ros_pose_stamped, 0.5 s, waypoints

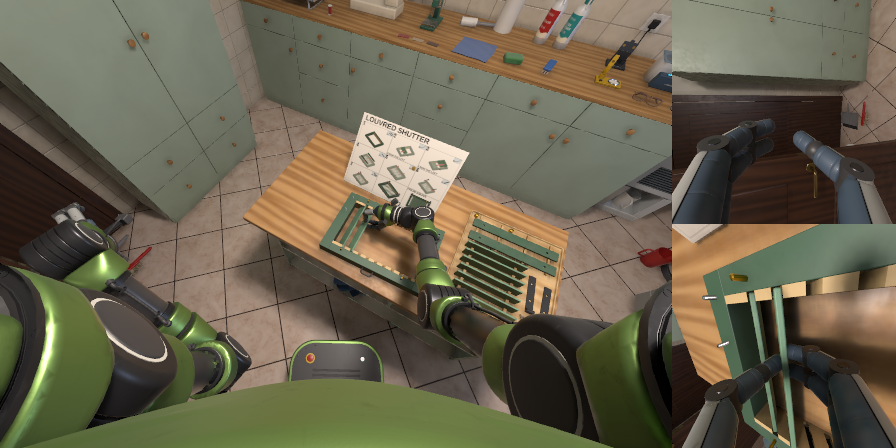R 616 -115 45, 24 48 -84, -39 -75 -54, 0, tips 0 -8 144, 12 9 146, -12 9 146. L 391 590 422, 64 72 -26, -20 -17 -96, 20, tips 0 19 146, 12 -18 147, -12 -18 147. Base. Camera 100 2 931, 49 1 -87, 2 -100 0
right_pose: {position: {x: 0.6157, y: -0.1149, z: 0.0445}, orientation: {x: -0.933, y: 0.224, z: -0.061, w: 0.274}}
right_gripper: {position: 0.0003}
right_thumb: {thumb_x: 0.0000, thumb_y: -0.0083, thumb_z: 0.1443}
right_index: {index_x: 0.0115, index_y: 0.0091, index_z: 0.1461}
right_middle: {middle_x: -0.0115, middle_y: 0.0092, middle_z: 0.1461}
left_pose: {position: {x: 0.3911, y: 0.5897, z: 0.4219}, orientation: {x: -0.736, y: 0.298, z: -0.205, w: 0.573}}
left_gripper: {position: 0.0201}
left_thumb: {thumb_x: 0.0000, thumb_y: 0.0189, thumb_z: 0.1457}
left_index: {index_x: 0.0115, index_y: -0.0183, index_z: 0.1471}
left_middle: {middle_x: -0.0115, middle_y: -0.0183, middle_z: 0.1471}
base: {forward: 0.0000, left: 0.0000, turn_left: 0.000}

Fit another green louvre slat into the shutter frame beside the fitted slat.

right_pose: {position: {x: 0.6182, y: -0.1097, z: 0.0368}, orientation: {x: -0.933, y: 0.225, z: -0.061, w: 0.273}}
right_gripper: {position: 0.0000}
right_thumb: {thumb_x: 0.0000, thumb_y: 0.0179, thumb_z: 0.1292}
right_index: {index_x: 0.0115, index_y: -0.0153, index_z: 0.1327}
right_middle: {middle_x: -0.0115, middle_y: -0.0157, middle_z: 0.1322}
left_pose: {position: {x: 0.3912, y: 0.5897, z: 0.4219}, orientation: {x: -0.736, y: 0.298, z: -0.205, w: 0.573}}
left_gripper: {position: 0.0200}
left_thumb: {thumb_x: 0.0000, thumb_y: 0.0188, thumb_z: 0.1457}
left_index: {index_x: 0.0115, index_y: -0.0182, index_z: 0.1471}
left_middle: {middle_x: -0.0115, middle_y: -0.0182, middle_z: 0.1471}
